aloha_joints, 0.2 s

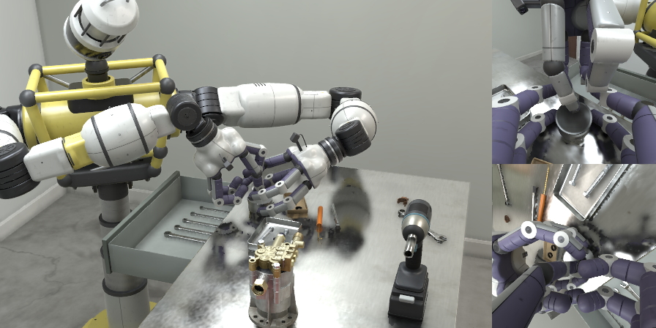R joints 96 -10 -76 84 -86 68 0, 496 419 206, -5 58 -82, 7 -81 -58, 0, tips 1 3 234, 29 18 173, -29 18 174, -29 -18 174. L joints -42 84 49 117 -31 69 -162, 495 419 195, 8 -91 -41, -100 -9 0, 61, tips 29 43 234, 29 -44 234, -29 -44 235, -29 44 235. Torso joints 446. Camera 2104 71 1045, -89 18 -41, 21 98 -3
[-0.733, 1.458, 0.847, 2.035, -0.540, 1.203, -2.822, 0.30, 0.029, 0.043, 0.234, 0.029, -0.044, 0.234, -0.029, -0.044, 0.235, -0.029, 0.044, 0.235, 1.675, -0.172, -1.323, 1.470, -1.507, 1.195, 0.001, 0.00, 0.001, 0.003, 0.234, 0.029, 0.018, 0.173, -0.029, 0.018, 0.174, -0.029, -0.018, 0.174, 0.446]

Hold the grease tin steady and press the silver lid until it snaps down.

[-0.732, 1.455, 0.849, 2.034, -0.542, 1.207, -2.821, 0.42, 0.029, 0.055, 0.234, 0.029, -0.056, 0.234, -0.029, -0.045, 0.233, -0.029, 0.044, 0.233, 1.722, -0.191, -1.292, 1.426, -1.467, 1.247, -0.010, 0.00, 0.003, 0.015, 0.229, 0.029, 0.018, 0.173, -0.029, 0.018, 0.174, -0.029, -0.018, 0.174, 0.446]
